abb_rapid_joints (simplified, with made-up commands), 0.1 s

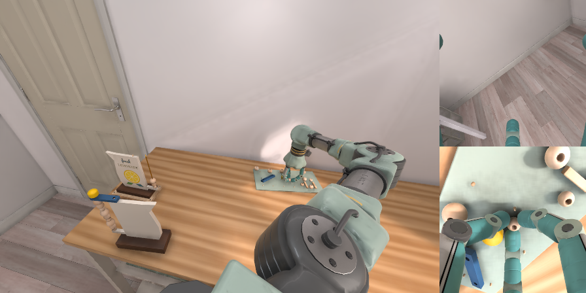R joints 105 113 -114 74 115 -93 -134, 123 -756 805, 0 0 -100, -56 83 0, 11, tips 0 -12 147, 12 7 147, -13 7 147. L joints 4 70 62 133 -138 106 -95, 379 486 1234, 97 4 -25, 6 -100 4, 142, tips 0 82 147, 71 -41 147, -71 -41 147. Torso joints 317. Base. Head -56 33. Camera 71 -75 1372, 47 -70 -54, -83 -56 0
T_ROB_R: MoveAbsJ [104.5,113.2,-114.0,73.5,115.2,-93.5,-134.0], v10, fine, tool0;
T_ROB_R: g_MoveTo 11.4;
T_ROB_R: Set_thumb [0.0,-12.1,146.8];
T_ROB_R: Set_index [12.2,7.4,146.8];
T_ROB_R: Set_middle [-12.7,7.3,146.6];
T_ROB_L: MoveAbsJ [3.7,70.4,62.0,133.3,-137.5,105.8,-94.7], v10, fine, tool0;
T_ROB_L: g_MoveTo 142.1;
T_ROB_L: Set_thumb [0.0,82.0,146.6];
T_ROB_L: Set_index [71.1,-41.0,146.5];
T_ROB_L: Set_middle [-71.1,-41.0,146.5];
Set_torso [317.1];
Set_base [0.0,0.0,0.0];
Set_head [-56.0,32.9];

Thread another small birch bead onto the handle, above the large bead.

T_ROB_R: MoveAbsJ [100.7,113.6,-106.9,76.8,117.4,-98.9,-130.5], v300, fine, tool0;
T_ROB_R: g_MoveTo 0.0;
T_ROB_R: Set_thumb [0.0,-9.3,145.6];
T_ROB_R: Set_index [9.3,5.5,145.4];
T_ROB_R: Set_middle [-10.0,5.5,145.2];
T_ROB_L: MoveAbsJ [3.6,70.4,62.0,133.2,-137.5,105.8,-94.8], v10, fine, tool0;
Set_base [0.0,-0.1,0.0];
